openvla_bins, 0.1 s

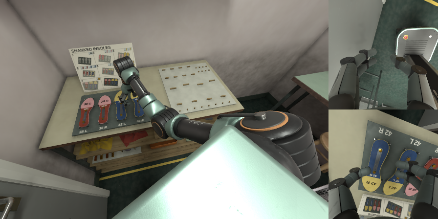R -181 -49 736, -1 61 79, -84 42 -33, 50, tips 0 -34 131, 12 33 132, -12 33 132. L -326 549 508, -9 68 72, 86 -31 40, 30, tips 0 24 145, 12 -23 147, -12 -23 147. Base. Head -36 52. Camera 1512, 0 -61 -79

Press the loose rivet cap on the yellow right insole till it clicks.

128 128 128 128 128 128 101 128 128 128 128 128 128 128 128 128 128 128 128 128 128 128 61 128 128 128 128 128 128 128 128 128 128 128 128 128 128
